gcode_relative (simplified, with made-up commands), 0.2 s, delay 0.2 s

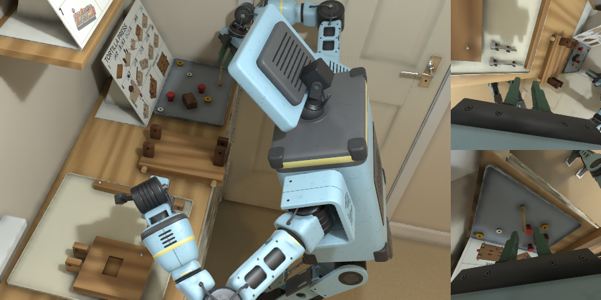R 414 -559 117, 26 26 -93, -71 70 0, 30. L 450 227 195, 0 -58 -81, 0 -81 58, 24. Base. Camera 226 1167 1380, 5 -71 -71, -98 -18 10

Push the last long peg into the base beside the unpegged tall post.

T1 G91 G1 X0.1 Y-0.4 Z-6.6 A0.0 B0.0 C0.0 S17.5
